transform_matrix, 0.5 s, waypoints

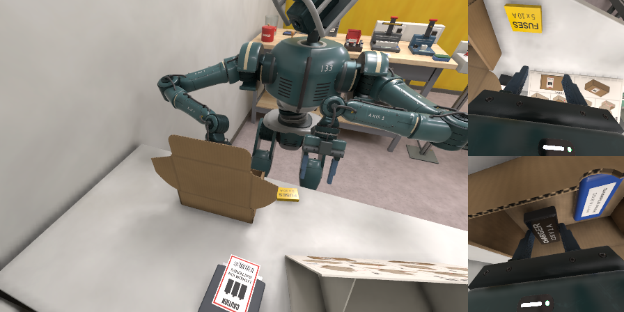R 474 -251 53, 50 -2 -86, 4 100 1, 49. L 422 79 135, 50 0 -87, -1 100 -1, 68. Base. Camera 935 -34 628, -72 -20 -66, -27 96 0
right matrix: -0.863 0.040 0.503 0.474 0.037 0.999 -0.015 -0.251 -0.504 0.006 -0.864 0.053; gripper: 0.049
left matrix: -0.867 -0.007 0.499 0.422 -0.009 1.000 -0.002 0.079 -0.499 -0.006 -0.867 0.135; gripper: 0.068
base: 0.000 0.000 0.000

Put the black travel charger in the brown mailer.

right matrix: -0.863 0.039 0.504 0.474 0.037 0.999 -0.015 -0.251 -0.505 0.006 -0.863 0.022; gripper: 0.060
